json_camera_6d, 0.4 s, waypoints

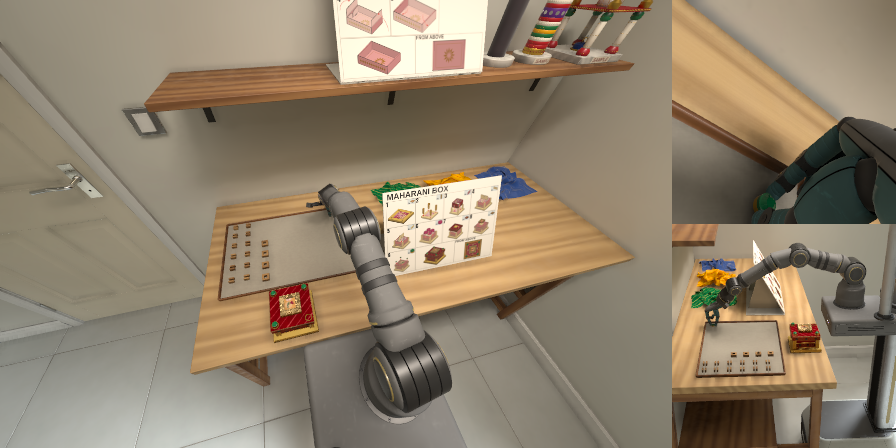R -24 -53 977, 0 66 75, 12 -74 66, 5, tips 12 25 105, 13 48 106, 5 37 63. Base. Camera 715, 0 -67 -75
{"arm": {"position": [-0.024, -0.053, 0.977], "rotation": [-0.993, -0.089, 0.073, 0.115, -0.742, 0.660], "gripper": 0.005, "thumb": [0.012, 0.025, 0.105], "index": [0.013, 0.048, 0.106], "middle": [0.005, 0.037, 0.063]}, "base": [0.000, 0.000, 0.000]}

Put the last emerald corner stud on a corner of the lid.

{"arm": {"position": [-0.033, -0.029, 0.893], "rotation": [-0.961, -0.209, 0.182, 0.277, -0.714, 0.643], "gripper": 0.000, "thumb": [0.013, 0.032, 0.103], "index": [0.014, 0.043, 0.104], "middle": [0.005, 0.037, 0.057]}, "base": [0.000, 0.000, 0.000]}
